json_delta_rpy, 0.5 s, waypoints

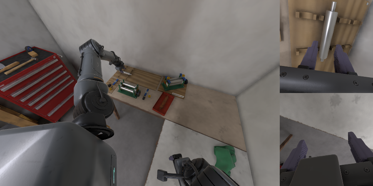R 319 24 243, 0 0 -100, 0 -100 0, 94. L 106 936 85, 24 39 -89, 48 75 46, 37. Base. Head 82 52. Camera 171 74 754, 9 61 -79, 99 -14 0

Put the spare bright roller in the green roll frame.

{"right": {"position": {"x": 0.0, "y": 0.0, "z": 0.1}}, "left": {"position": {"x": 19.0, "y": 28.2, "z": -58.3}, "rotation": {"roll": 0.2, "pitch": 0.3, "yaw": -0.6}}, "head": {"pan": -0.1, "tilt": 0.0}}
